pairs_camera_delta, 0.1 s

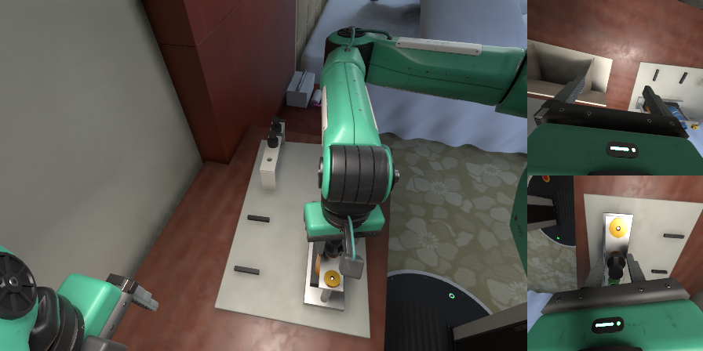R 130 129 484, 9 63 77, -99 10 4, 42. L -164 210 300, 8 63 77, 26 -76 59, 110. Camera 1414, -7 -63 -78

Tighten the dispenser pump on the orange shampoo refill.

R: position x=+0 y=-5 z=-6 rotation rx=-0.1 ry=-1.4 rz=-1.8 | L: position x=+0 y=+0 z=+0 rotation rx=+0.0 ry=-0.1 rz=+0.0
